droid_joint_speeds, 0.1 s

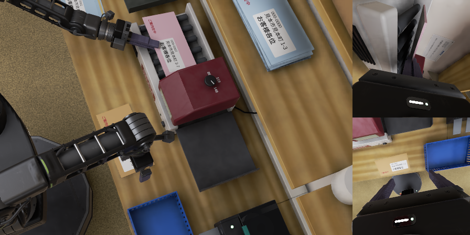R joints -86 14 -82 105 -6 75 6, 434 -198 1067, 0 0 -100, 0 -100 0, 110. L joints 69 65 60 111 101 16 -97, 664 168 921, 81 -57 -14, 16 -1 99, 3. Torso joints 529. Camera 297 -461 2302, 22 25 -94, 90 -41 10

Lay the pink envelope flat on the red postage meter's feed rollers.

[0.00, 0.00, 0.00, 0.00, 0.00, 0.00, 0.00, 0.00, -0.07, 0.05, -0.08, -0.06, 0.09, 0.05, -0.11, 0.88, 0.001]
